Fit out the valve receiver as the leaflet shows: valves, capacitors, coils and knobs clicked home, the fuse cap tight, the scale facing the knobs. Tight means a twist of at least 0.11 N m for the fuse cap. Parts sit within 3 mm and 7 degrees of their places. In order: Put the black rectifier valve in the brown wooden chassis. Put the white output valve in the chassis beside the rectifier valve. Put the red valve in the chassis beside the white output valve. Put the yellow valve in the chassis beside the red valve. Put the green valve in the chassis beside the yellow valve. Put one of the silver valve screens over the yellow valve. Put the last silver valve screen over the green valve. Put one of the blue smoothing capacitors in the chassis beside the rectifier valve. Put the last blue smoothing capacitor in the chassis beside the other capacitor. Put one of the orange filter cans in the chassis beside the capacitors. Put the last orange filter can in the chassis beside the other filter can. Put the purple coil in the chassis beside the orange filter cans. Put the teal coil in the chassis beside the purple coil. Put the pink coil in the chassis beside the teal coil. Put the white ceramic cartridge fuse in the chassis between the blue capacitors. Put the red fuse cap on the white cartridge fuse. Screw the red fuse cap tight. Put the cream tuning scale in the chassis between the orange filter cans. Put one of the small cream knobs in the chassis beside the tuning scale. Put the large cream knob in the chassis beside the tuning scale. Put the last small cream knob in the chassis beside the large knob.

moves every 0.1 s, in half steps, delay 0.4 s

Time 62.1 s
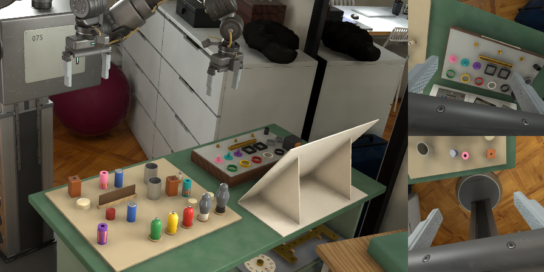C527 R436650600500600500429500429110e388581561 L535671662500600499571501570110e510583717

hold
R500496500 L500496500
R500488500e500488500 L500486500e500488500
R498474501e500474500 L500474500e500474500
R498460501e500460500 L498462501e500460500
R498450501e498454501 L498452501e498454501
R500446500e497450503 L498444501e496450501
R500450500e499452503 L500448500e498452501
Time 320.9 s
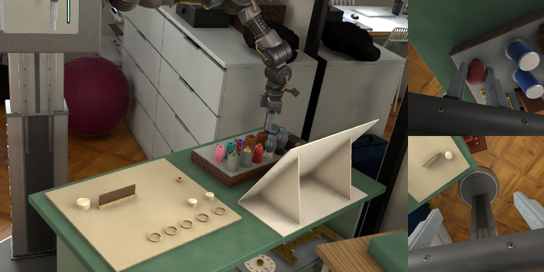C527 R404609574500600500406500465110e344540559 L584717695500600500486500401026e540603707

L501498497500612500500
L501498497500614500500
L501498497500614500500
L501498497500612500500
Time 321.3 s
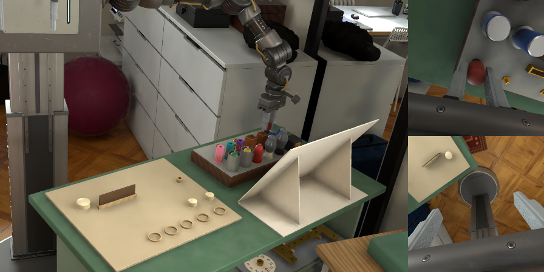C527 R404609574500600500406500465110e344540559 L584717695500600500420500440026e540603707

L501498497500606500500
L501498497500590500500
L501498497500562500500
L501498497500532500500
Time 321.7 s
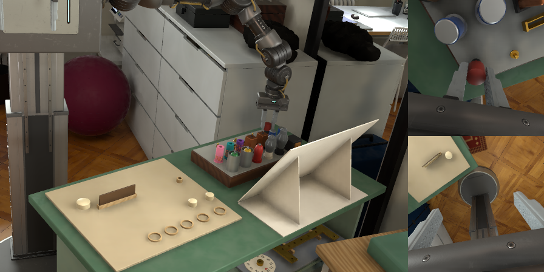C527 R404609574500600500406500465110e344540559 L585717695500600500401500516026e540602707

hold
hold
hold
L501498497500498500514
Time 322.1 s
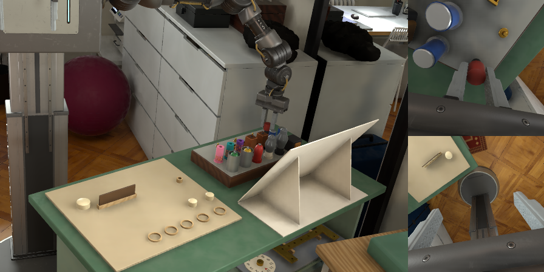C527 R404609574500600500406500465110e344540559 L585717695500600499419500558026e540602707

L501498497500498500512
hold
hold
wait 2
L499500503502492499500
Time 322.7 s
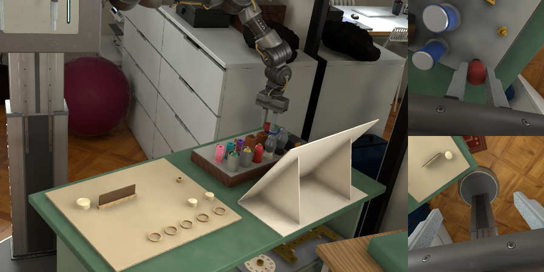C527 R404609574500600500406500465110e344540559 L585717695500600499419501559034e540602707

L498500501502478499500
L498500501500458500500
L498498501500442500500
L500498500500424500500
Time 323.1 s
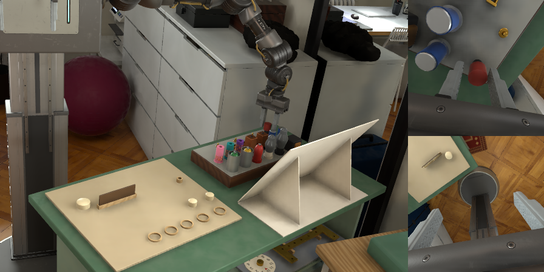C527 R404609574500600500406500465110e344540559 L585717695500600499419500558038e540602706

L500500500500408500500
L500500500500398500500
L499500498500392500500
L499500498499392498500
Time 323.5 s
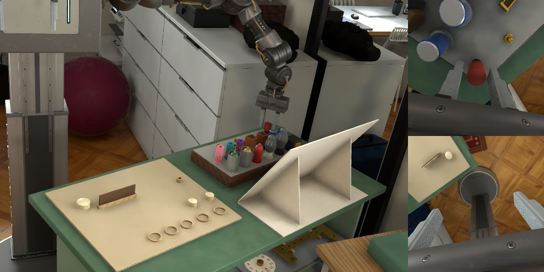C527 R404609574500600500406500465110e344540559 L585717695500600500404500529038e540602707

L498500501499390498500
L499498503500390500500
L500498500500390500500
L500500500500390500500
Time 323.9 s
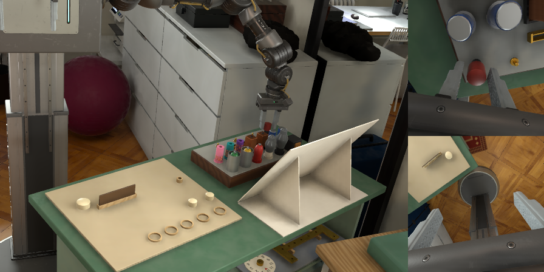C527 R404609574500600500406500465110e344540559 L585717695499600500409499458038e540603707

L500500500500390500500
L500500500500390500500
Re500500500 L498500501502390499500e498506507
L498500501502390499500
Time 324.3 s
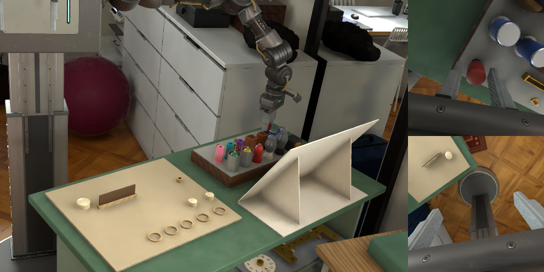C527 R404609574500600500406500465110e344540559 L585716695500600500464500407038e540603707

L499498498499390498500
L499498503500388500500
L498500501500390500500
L499500498500390500500
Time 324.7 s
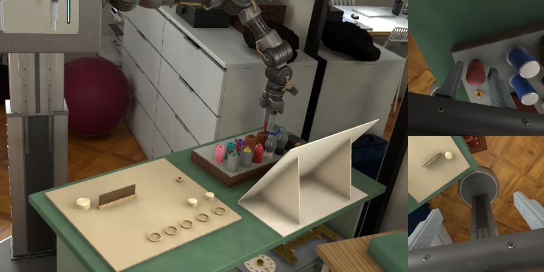C527 R404609574500600500406500465110e344540559 L585717695500600500538500408038e539604707

L499500498500392500500
L500500500500392500500
L498500501500392500500
L500498500500390500500
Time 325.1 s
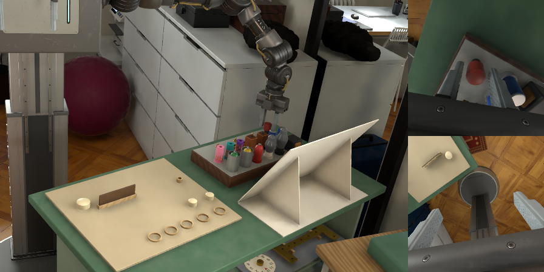C527 R404609574500600500406500465110e344540559 L585717695500600500593500462038e539603708

L500498500500390500500
L500500500500390500500
L498500501500392500500
L498500501500392500500
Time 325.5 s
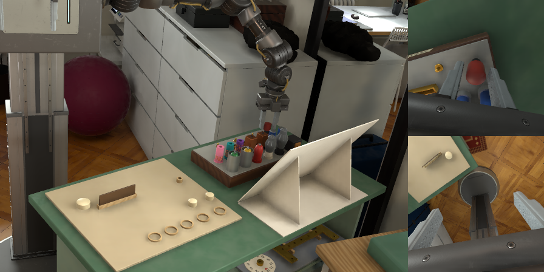C527 R404609574500600500406500465110e344540559 L585717695500600500593500537038e539604708

L498500501500390500500
L500500500500398500500
L500498500500412500500
L500498500500438500500
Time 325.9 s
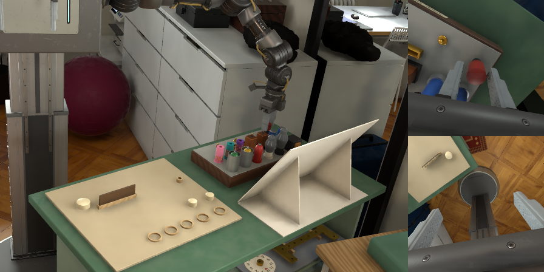C527 R404609574500600500406500465110e344540559 L585717695500600500541500591038e539604708

L500500500500472500500
hold
hold
hold
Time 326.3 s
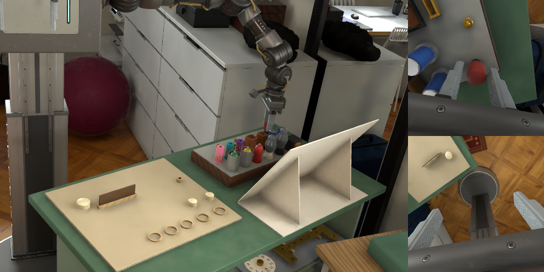C527 R404609574500600500406500465110e344540559 L585716695500600500475500597038e539604708

L498498501500500500462
hold
hold
hold
hold
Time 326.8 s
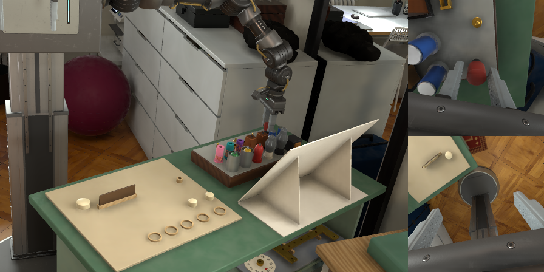C527 R404609574500600500406500465110e344540559 L585717695499600500468500595038e539604708

hold
L500500500500516500500
L500500500500542500500
L500500500500572500500
L500500500500596500500
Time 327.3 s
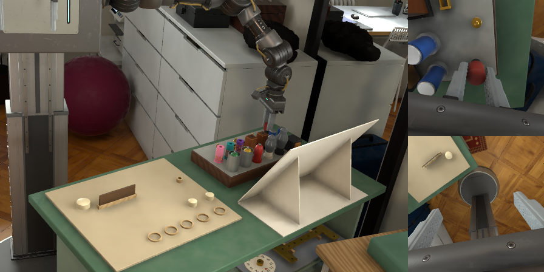C527 R404609574500600500406500465110e344540559 L585716695499600500468500595026e539604708

L500500500500608500500
L500500500500610500500
L500500500500612500500
L500500500500614500500
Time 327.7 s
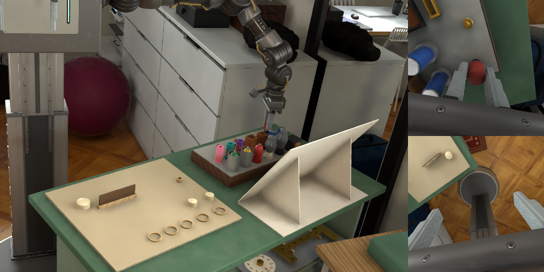C527 R404609574500600500406500465110e344540559 L585717695499600500504500600026e539604708

L499500498500612500500
L499500498500612500500
L499500498500612500500
L499500498500614500500e501506502
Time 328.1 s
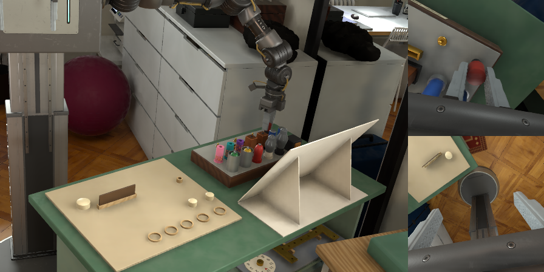C527 R404609574500600500406500465110e344540559 L585717695500600500573500568026e539603707

L499500498500612500500
L499500498501612502500
L500500500501614502500
L500500500500612500500
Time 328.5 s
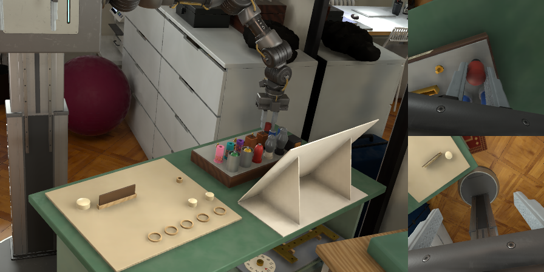C527 R404609574500600500406500465110e344540559 L585717695500600500600500496026e539603708

L499500498500614500500
L499500498501614502500
L499498498501614502500
L499498498500612500500
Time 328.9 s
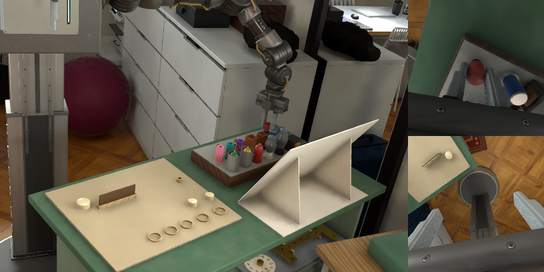C527 R404609574500600500406500465110e344540559 L585717695500600500567500426026e539603708

L500498500500612500500
L500498500500612500500
L500498500500614500500
L499498498500614500500
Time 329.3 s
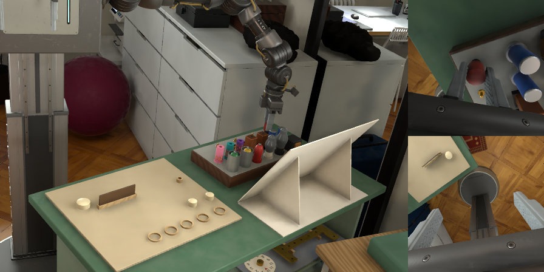C527 R404609574500600500406500465110e344540559 L585717695500600500494500400026e540603707

L499498498500614500500
L501498497500614500500
L502498499500612500500e500506500
L502498499500612500500
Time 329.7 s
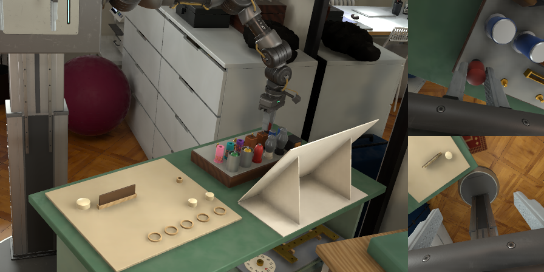C527 R404609574500600500406500465110e344540559 L585717695500600500425500434026e540602707

L502498499500604500500
L502498499500590500500
L502498499500564500500
L502498499502530499500
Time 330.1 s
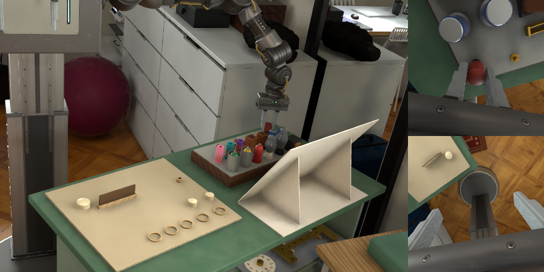C527 R404609574500600500406500465110e344540559 L584717695500600500400500508026e540603707

hold
hold
L502498499500500500514
L502498499500500500512
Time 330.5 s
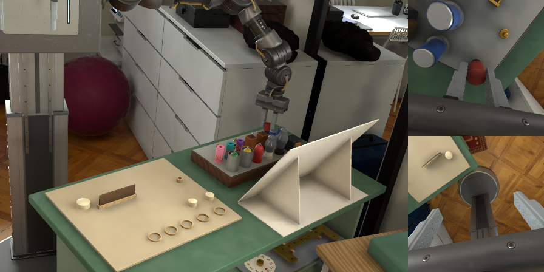C527 R404609574500600500406500465110e344540559 L584717695500600499419500559026e540602707

hold
hold
L498500501500496500500
L498500501500484500500
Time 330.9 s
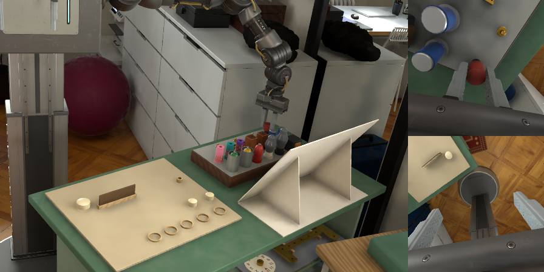C527 R404609574500600500406500465110e344540559 L585717695500600500420500560037e540602707

L498500501500468500500
L500498500500448500500
L500498500500432500500
L500500500500412500500
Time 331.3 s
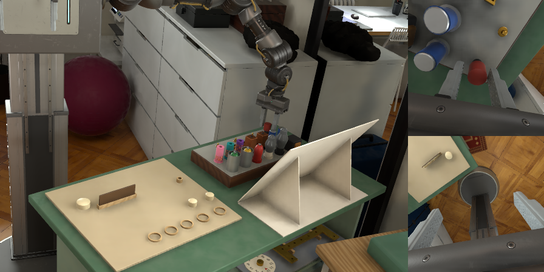C527 R404609574500600500406500465110e344540559 L585717695500600500419500558038e540602707

L500500500500398500500
L498500501500390500500
L498500501500388500500
L499500498502388499500
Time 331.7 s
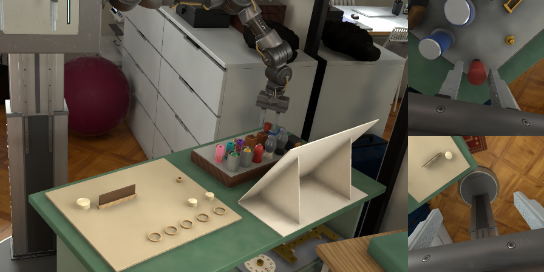C527 R404609574500600500406500465110e344540559 L585717695500600500402500522038e540603707

L499498498501386497500
L500500500499386498500
L499500503500388500500
L500500500500388500500
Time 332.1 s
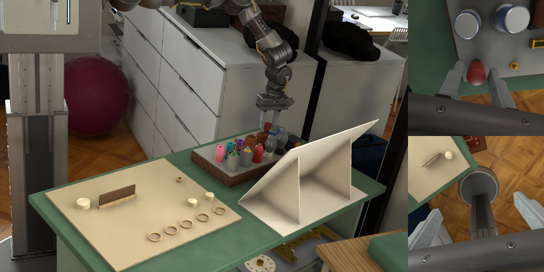C527 R404609574500600500406500465110e344540559 L585717695499600500414499448038e540603707

L500498500500388500500
L500500500500386500500
L498500501500388500500
L498500501502402499500
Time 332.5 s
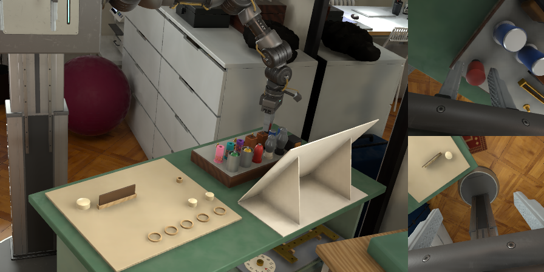C527 R404609574500600500406500465110e344540559 L585717695499600500477500403038e540603707

L500498500502422499500
L500498500500454500500
hold
L498500501
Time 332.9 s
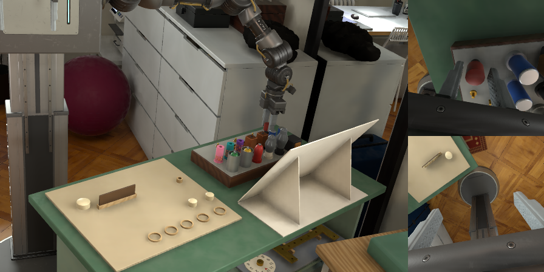C527 R404609574500600500406500465110e344540559 L585717695499600500553500415038e540603707

hold
hold
L500500500500500500462
hold
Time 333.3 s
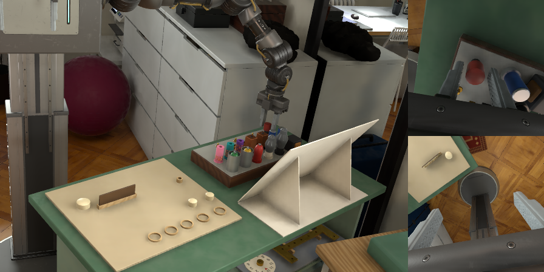C527 R404609574500600500406500465110e344540559 L585717695499600500574500433038e540603707

hold
hold
hold
hold
L500498500499516498500
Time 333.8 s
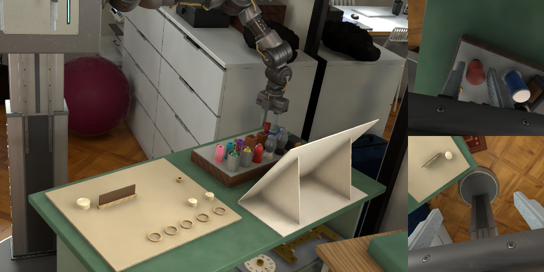C527 R404609574500600500406500465110e344540559 L584717695499600500574501433026e540603707

L500498500500544500500
L502498499500574500500
L501498497500598500500
L501498497500608500500
L502498499500614500500
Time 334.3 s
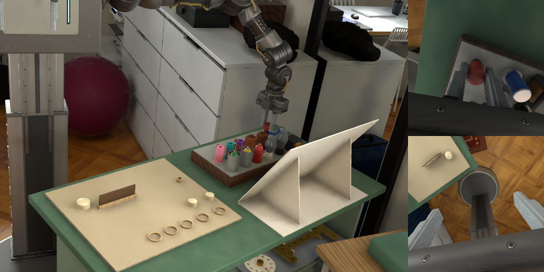C527 R404609574500600500406500465110e344540559 L584717695499600500569500428026e540603707

L502498499500616500500
L502498499500616500500
L502498499500614500500
L502498499500616500500
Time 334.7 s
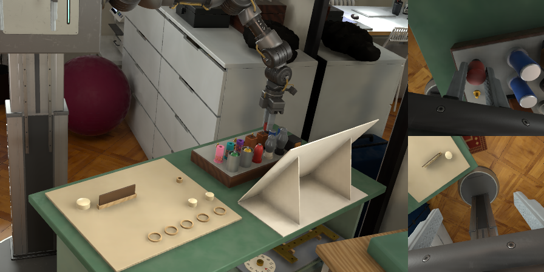C527 R404609574500600500406500465110e344540559 L584717695500600500508500400026e540603707

L501498497500616500500
L501498497501616502500
L501498497501614502500
L501498497500614500500
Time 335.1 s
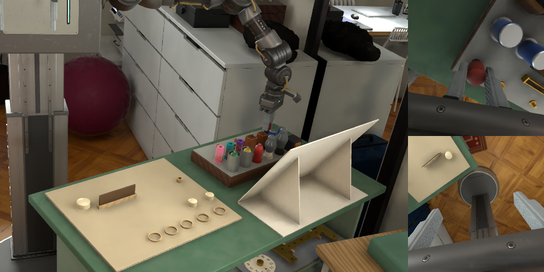C527 R404609574500600500406500465110e344540559 L584717695500600500434500425026e540602706

L501498497500606500500
L500498500500594500500
L503498501500566500500
L503498501498534501500
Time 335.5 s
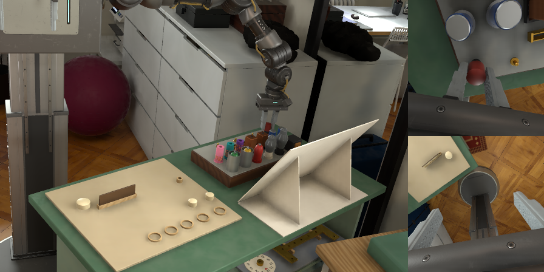C527 R404609574500600500406500465110e344540559 L584717695499600500400500496026e540602706

hold
hold
hold
L503500501502500499514
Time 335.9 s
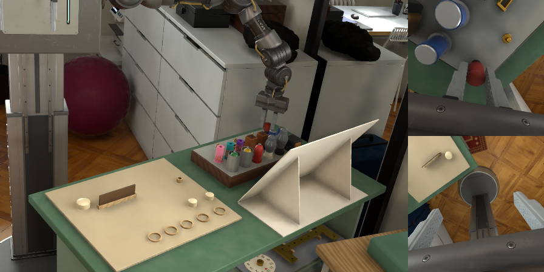C527 R404609574500600500406500465110e344540559 L584717695499600500413499549026e540602705

L503500501502500499512
hold
hold
L499492498
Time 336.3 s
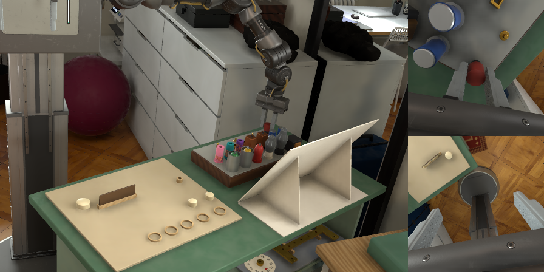C527 R404609574500600500406500465110e344540559 L584717695499600500414500551030e540602705

L497480499
L496464495e495474517
L490450489
L475446471500490500500
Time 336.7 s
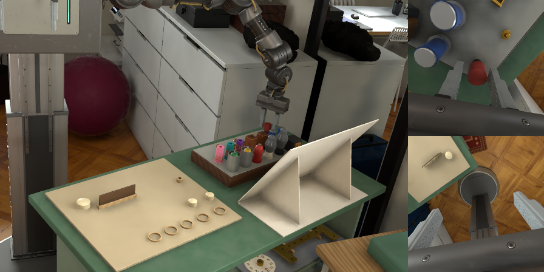C527 R404609574500600500406500465110e344540559 L585717695499600500414499551038e540602705

L456452448500474500500
L442466425500458500492
L432478412500446500500
L427490407500442500500
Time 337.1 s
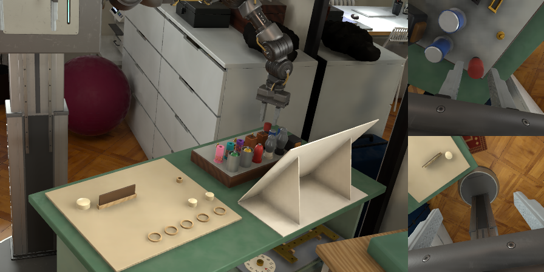C527 R404609574500600500406500465110e344540559 L582708692500600500413500549038e539595709

L425496410498440501500
L426500412498440501500
L424500410500440500500
L424500410500440500500
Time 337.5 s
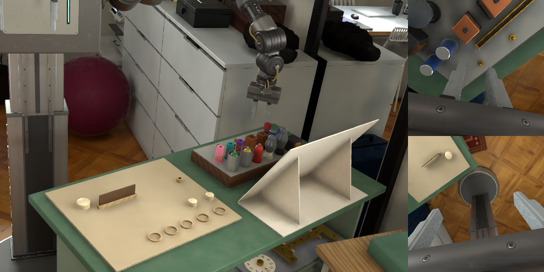C527 R404609574500600500406500465110e344540559 L569702675500600500401500517030e538592710

L424500412500440500500
L423502415500440500500
L420502412500440500500
L419500416500440500500
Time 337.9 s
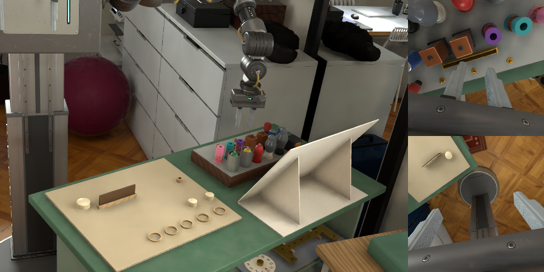C527 R404609574500600500406500465110e344540559 L554702657500600500403500475030e540598706

L419500416500440500500
L417500417501440502500e508558416
L415502416501440502500e507542400
L417500415500440500500e504526390
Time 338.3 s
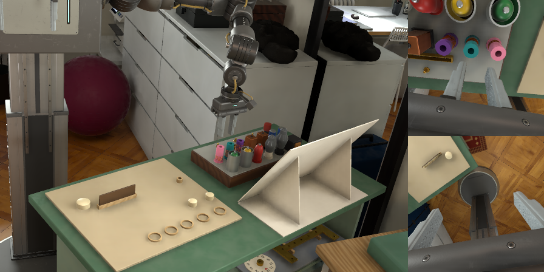C527 R404609574500600500406500465110e344540559 L538702640500600500422500438030e543610696

L415500416500438500500e498514382
L414500420500438500500e493504379
L414500420500438500500e485498374
L413500423500440500500e476494373
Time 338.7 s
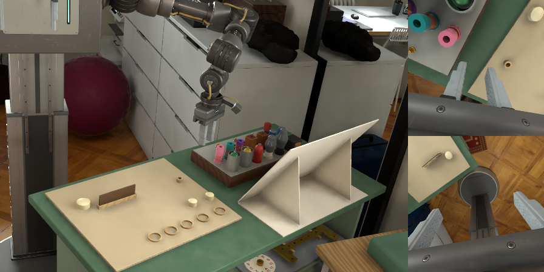C527 R404609574500600500406500465110e344540559 L521702623500600500454500411030e544620677

L413498423500440500500e470480373
L411500423500440500500e461472372
L411498423500440500500e450464371
L409502424500440500500e438462373
